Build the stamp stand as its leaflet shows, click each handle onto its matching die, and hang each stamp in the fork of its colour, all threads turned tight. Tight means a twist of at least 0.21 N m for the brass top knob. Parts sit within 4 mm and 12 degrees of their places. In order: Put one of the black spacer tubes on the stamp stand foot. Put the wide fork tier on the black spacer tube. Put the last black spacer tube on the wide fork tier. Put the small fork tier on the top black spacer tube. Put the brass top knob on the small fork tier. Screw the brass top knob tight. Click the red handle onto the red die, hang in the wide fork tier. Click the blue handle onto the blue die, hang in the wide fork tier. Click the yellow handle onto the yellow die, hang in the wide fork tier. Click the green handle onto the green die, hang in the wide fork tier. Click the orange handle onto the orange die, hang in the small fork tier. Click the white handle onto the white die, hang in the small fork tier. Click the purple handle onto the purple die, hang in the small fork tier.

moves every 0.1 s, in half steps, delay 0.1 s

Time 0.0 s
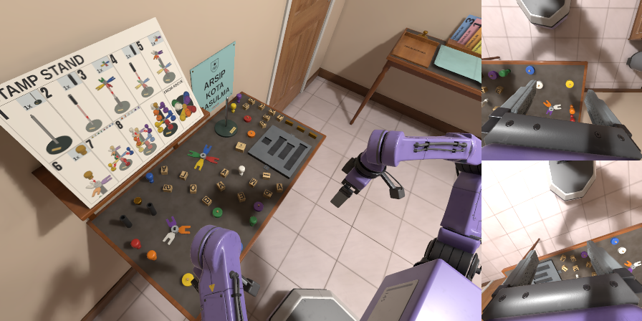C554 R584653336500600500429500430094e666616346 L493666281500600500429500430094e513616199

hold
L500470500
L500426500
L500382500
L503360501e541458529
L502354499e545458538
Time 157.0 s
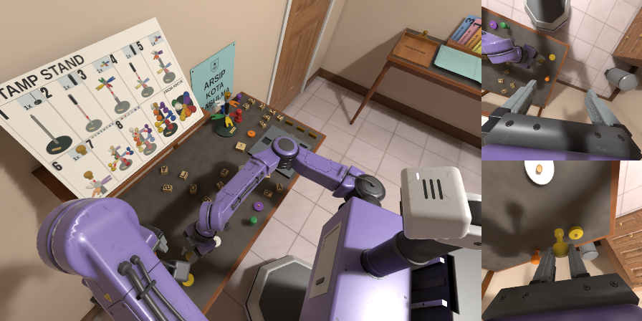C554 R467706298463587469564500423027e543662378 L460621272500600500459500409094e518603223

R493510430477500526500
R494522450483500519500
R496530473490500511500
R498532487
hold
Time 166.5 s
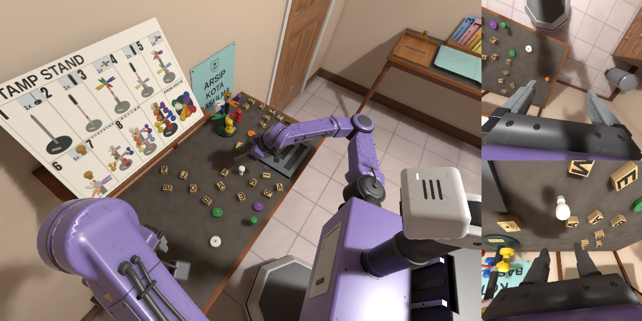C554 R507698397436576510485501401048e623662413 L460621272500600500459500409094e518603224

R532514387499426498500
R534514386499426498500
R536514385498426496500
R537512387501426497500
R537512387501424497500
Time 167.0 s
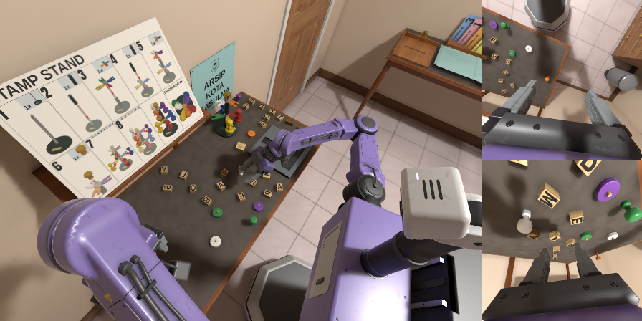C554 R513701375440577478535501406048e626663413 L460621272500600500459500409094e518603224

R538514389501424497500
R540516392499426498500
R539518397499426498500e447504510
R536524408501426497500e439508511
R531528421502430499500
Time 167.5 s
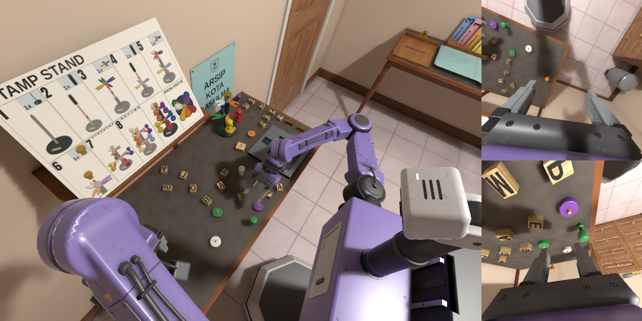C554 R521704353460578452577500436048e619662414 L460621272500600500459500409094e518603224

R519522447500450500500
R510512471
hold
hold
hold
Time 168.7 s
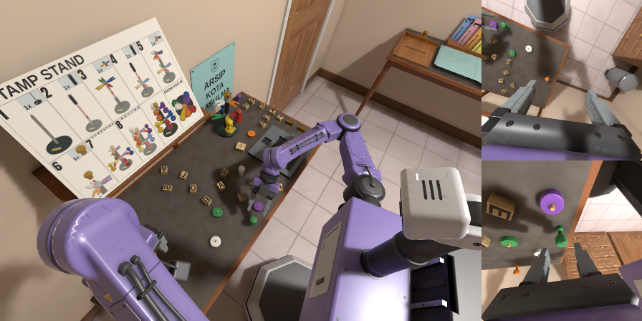C554 R525708342477577440593500464048e610664415 L460621271500600500459500409094e518603224

R490536474470500512500
R486538467477500509500
R488534466
R492524473
hold
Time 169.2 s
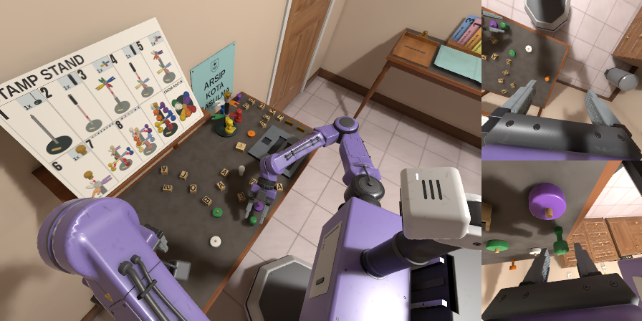C554 R523715336474565428594499465048e611668415 L460621272500600500459500409094e518603224

hold
hold
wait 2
R500500500500500500460
R500500500500500500460
R500500500500500500460
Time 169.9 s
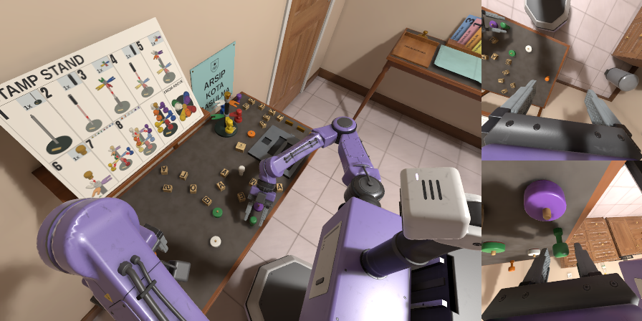C554 R522716335474565428594499465047e609668415 L460621272500600500459500409094e518603224

R500500500500500500490
R500500500500500500490
R500500500501500502490
hold
hold
R500500500500500500500
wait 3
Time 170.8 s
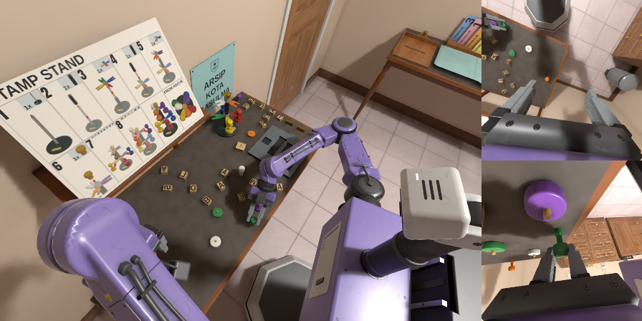C554 R522716335473564428594500465027e609668415 L460621272500600500459500409094e518603224

R496466500502504499500
R487438502505510497500
R461432507514528493500
R436452510521544488500e451474504
R414474515526556485500
R405486519525562483500
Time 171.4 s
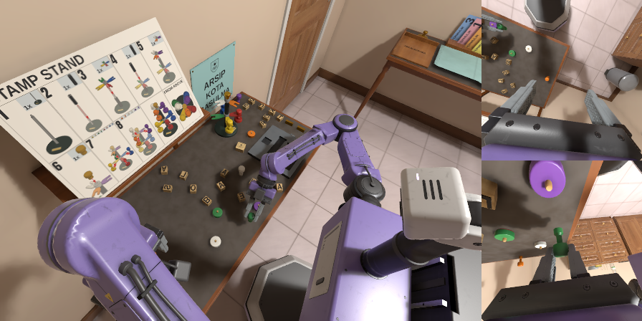C554 R518708336468570436589499454027e607665415 L460621272500600500459500409094e518603224

R403492524524558482500
R411496527521552483500
R437498521515536489500
R464500513
hold
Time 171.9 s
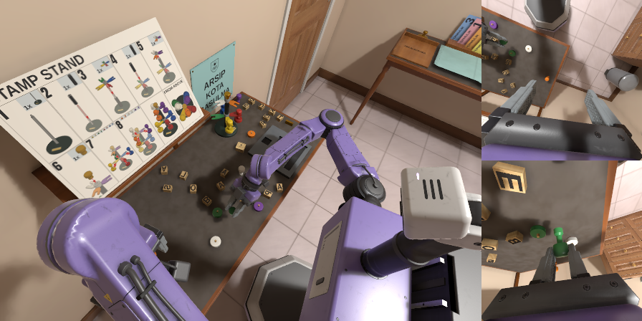C554 R500706340458582462566499425027e589657413 L460621271500600500459500409094e518603223

hold
hold
hold
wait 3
R481498507491500509500
R462498514483500519500e520530508
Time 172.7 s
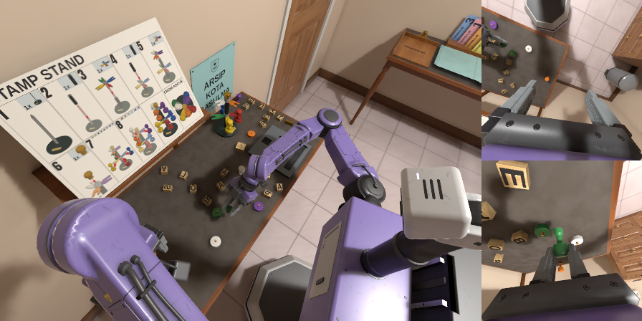C554 R498706341457583465564500423027e588657412 L460621272500600500459500409094e518603223

R447498523476500529500e524542508
R444502527475500532500
R451510523480502527500
R464522517485502520500
R480530509490502511500
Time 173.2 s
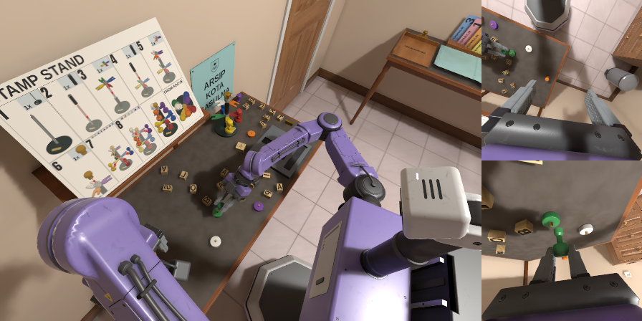C554 R489706344445570454564500423027e591663413 L460621272500600500459500409094e518603223

R491530504
R498522501
hold
hold
hold
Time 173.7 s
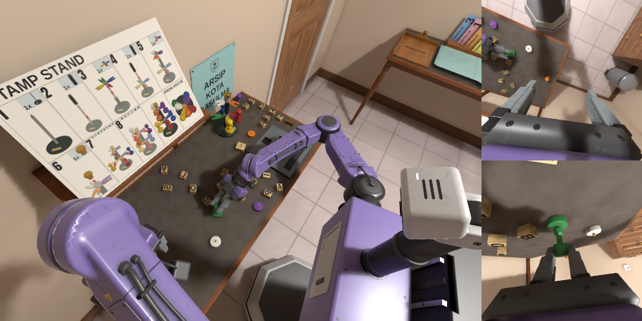C554 R487711346441565451563500423027e592666414 L460621272500600500459500409094e518603223

hold
R500504500
R500510500
R500514500
R500516500
R500518500
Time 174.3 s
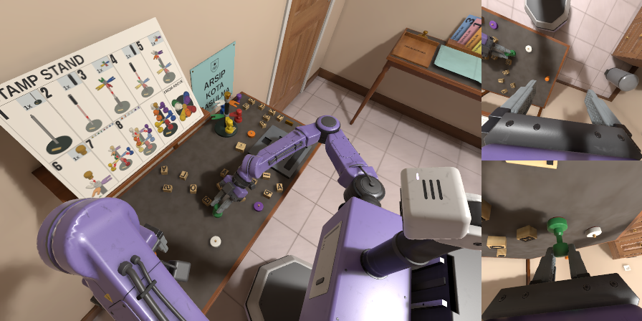C554 R487712345441565451563499423027e591667414 L460621272500600500459500409094e518603223

R500522500
hold
hold
hold
hold
R499484503503502496500
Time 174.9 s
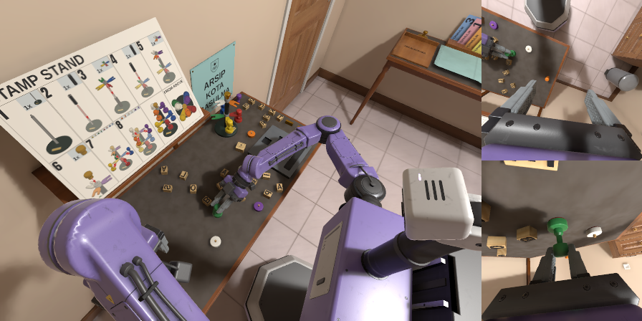C554 R487712345440563451563500422027e592667414 L461621271500600500459500409094e518603223

R496452511503508496500e504484500
R487436548503526496500
R479438590500546500500
R472460627500560500500
R467480644498564501500
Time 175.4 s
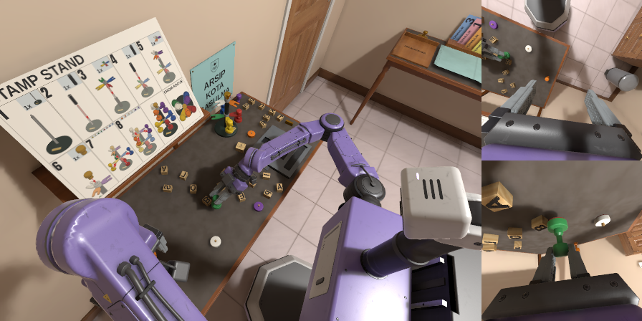C554 R485704354435565461550500414027e594664414 L460621271500600500459500409094e518603223

R465490654501564502500
R466498656501564502500e517504503
R470500656500566500500
R470502656500568500500
R471504658500572500500
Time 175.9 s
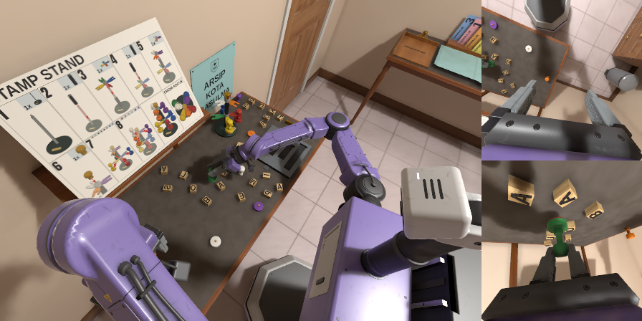C554 R478702384424565493508499400027e599662415 L460621272500600500459500409094e518603223

R471504658503574501500
R471504658503576501500
R469500654503576501500e449502491
R464494652500576500500
R461488650500576500500
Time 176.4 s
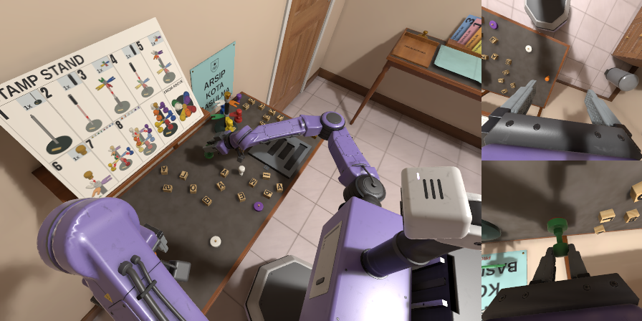C554 R472703416431565532458499409027e594662414 L460621272500600500459500409094e518603223

R456480645500578500500
R456476641502576499500
R466476629502576499500e382494443
R481478613502570499500e391498439
R492486577502550499500e421500451
